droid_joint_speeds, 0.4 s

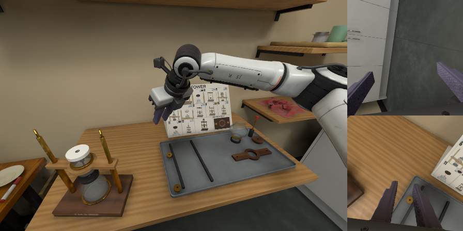R joints 109 45 -92 102 -96 76 46, 573 -172 1116, 51 12 -85, 24 -97 0, 31. L joints -54 4 -25 46 104 -44 -83, -319 -28 601, -19 -84 -50, -20 54 -82, 128. Torso joints 387. Base. Head -24 30. Camera 152 -37 1381, 79 -36 -50, -41 -91 0

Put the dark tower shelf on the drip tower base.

[-0.11, 0.50, 0.05, 0.11, 0.25, 0.00, -0.78, 0.76, 0.00, 0.00, 0.00, 0.00, 0.00, 0.00, 0.00, 0.00, 0.000, 0.000, 0.000, 0.000, 0.00, 0.00]
